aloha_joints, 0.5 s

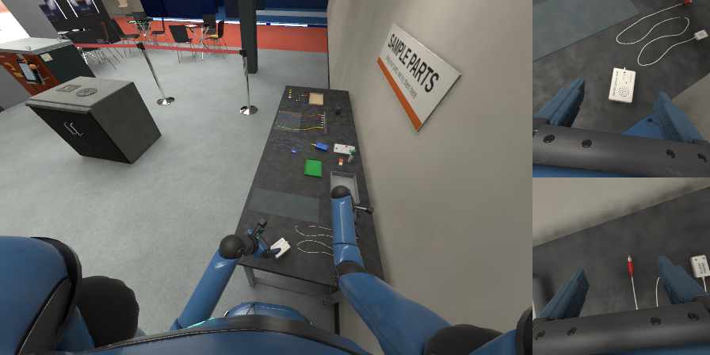R joints 4 21 72 -35 -99 -84, 532 -374 897, -14 -56 -82, -97 24 0, 94. L joints -23 -20 130 15 -73 157, 382 27 969, 44 -46 -77, -72 -69 0, 94. Torso joints 757. Base. Camera 108 8 1680, 65 7 -76, 11 -99 0
[-0.397, -0.355, 2.273, 0.270, -1.275, 2.742, 1.00, 0.071, 0.371, 1.265, -0.610, -1.728, -1.466, 1.00, 0.757, 0.000, 0.000, 0.000]

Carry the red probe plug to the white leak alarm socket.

[-0.397, -0.349, 2.290, 0.268, -1.298, 2.748, 1.00, 0.071, 0.371, 1.281, -0.612, -1.743, -1.476, 1.00, 0.745, 0.000, 0.000, 0.000]
